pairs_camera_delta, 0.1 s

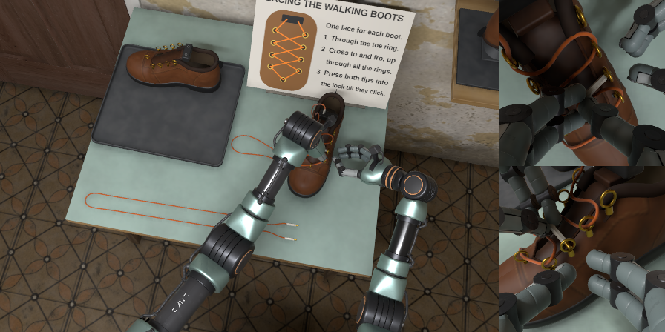R 244 -25 1394, -68 -33 65, 68 -60 41, 9, tips 0 -13 146, 12 12 146, -12 12 147. L 174 -45 1381, 24 14 96, 60 75 -26, 0, tips 0 5 146, 12 -5 148, -12 -4 146. Base. Camera 2144, 1 -36 -93

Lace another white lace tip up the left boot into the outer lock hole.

R: position x=-3 y=-2 z=+2 grip=+1 thumb thumb_x=+0 thumb_y=+0 thumb_z=+0 index index_x=+0 index_y=+0 index_z=+0 middle middle_x=+0 middle_y=+0 middle_z=+0 | L: position x=+10 y=+2 z=+4 rotation rx=+0.1 ry=+0.0 rz=+0.0 thumb thumb_x=+0 thumb_y=-10 thumb_z=-5 index index_x=+0 index_y=+10 index_z=-4 middle middle_x=+0 middle_y=+5 middle_z=-2
